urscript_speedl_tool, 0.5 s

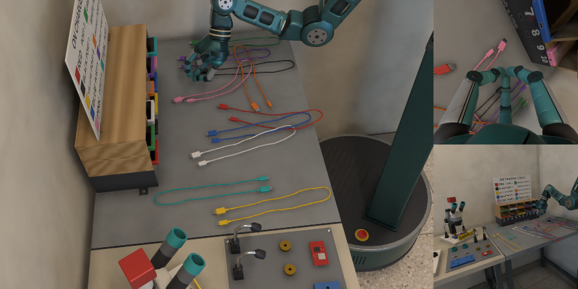R -126 976 1044, -55 84 6, -41 -33 85, 4, tips 0 -10 152, 9 5 152, -9 5 153. Base. Camera 1058, -5 78 62, 100 6 0

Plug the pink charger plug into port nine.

speedl(in_tool([0.035, -0.003, 0.040, 0.37, 0.61, -0.61]), a=5)
rq_move(249)
set_thumb([0.000, 0.000, 0.000])
set_index([0.000, 0.000, 0.000])
set_middle([0.000, 0.000, 0.000])
set_base([0.000, 0.000, 0.000])
